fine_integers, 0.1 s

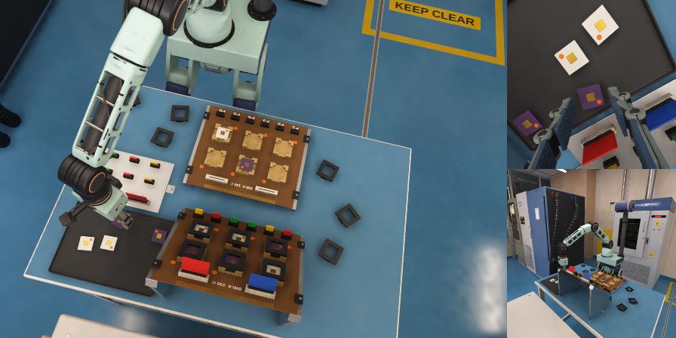R 619 -86 897, 1 0 -100, -29 -96 0, 49. Base. Camera 853 250 1918, -40 -2 -91, -22 97 7
61908,-8579,89739,31055,-4658,93,4900,0,0,0

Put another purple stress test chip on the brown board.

61904,-8514,89430,31054,-4656,94,4901,-20,26,0
